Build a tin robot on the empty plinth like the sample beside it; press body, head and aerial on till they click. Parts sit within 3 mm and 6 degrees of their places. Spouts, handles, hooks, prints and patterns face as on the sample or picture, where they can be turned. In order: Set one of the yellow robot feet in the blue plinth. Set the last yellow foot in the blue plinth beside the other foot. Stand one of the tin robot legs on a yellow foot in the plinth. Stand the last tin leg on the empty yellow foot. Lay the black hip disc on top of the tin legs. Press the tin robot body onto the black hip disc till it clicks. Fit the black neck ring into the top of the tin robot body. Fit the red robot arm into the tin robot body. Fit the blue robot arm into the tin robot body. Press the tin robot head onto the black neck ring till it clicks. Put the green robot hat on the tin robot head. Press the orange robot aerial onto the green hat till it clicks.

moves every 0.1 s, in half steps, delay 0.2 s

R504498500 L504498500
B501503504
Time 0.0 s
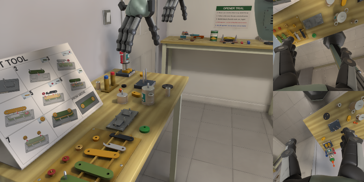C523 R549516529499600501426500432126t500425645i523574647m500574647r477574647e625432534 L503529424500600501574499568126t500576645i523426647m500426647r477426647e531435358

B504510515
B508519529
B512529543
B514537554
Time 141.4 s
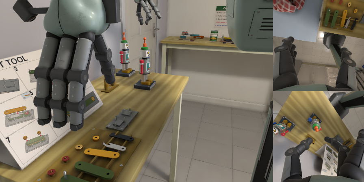C523 R508519517507599490545488412033t500474645i523603629m500525646r477602629e576436534 L481529326500600501530499595126t500576645i523426647m500426647r477426647e538435282

done
